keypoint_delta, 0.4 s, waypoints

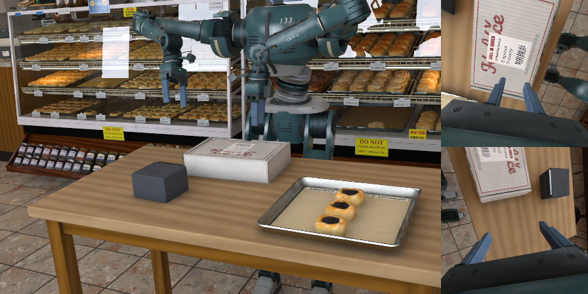R -181 354 1707, 0 91 -41, -41 -37 -83, 100. L 86 406 1569, -8 100 -4, 44 8 89, 38. Base. Camera 559, -2 29 96, 100 8 0

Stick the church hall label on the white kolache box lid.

R500500500 L593468473498510537453484443 B500500500
